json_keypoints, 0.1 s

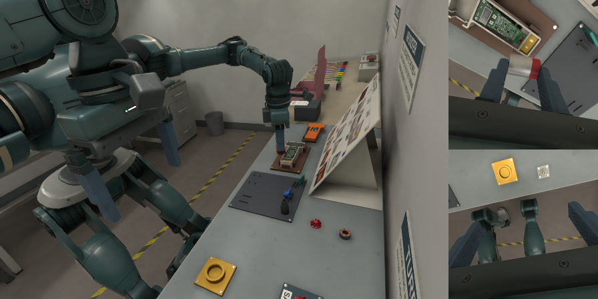R 385 -160 267, 0 0 -100, 0 -100 0, 110. L 427 290 88, -1 0 -100, 37 -93 0, 39. Base. Camera 633 -327 445, -49 73 -48, 87 47 -16
{"right": {"points": [384.8, -160.3, 387.2, 384.9, -95.1, 267.3, 384.8, -225.1, 267.1]}, "left": {"points": [428.1, 289.8, 208.3, 438.1, 262.4, 88.3, 416.4, 316.8, 88.4]}, "base": [0.0, 0.0, 0.000]}

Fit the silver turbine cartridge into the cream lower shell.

{"right": {"points": [384.8, -160.3, 387.1, 385.0, -95.2, 267.2, 384.8, -225.2, 267.1]}, "left": {"points": [433.0, 322.4, 208.3, 450.7, 303.8, 88.2, 414.3, 341.9, 88.5]}, "base": [0.1, 0.1, 0.000]}
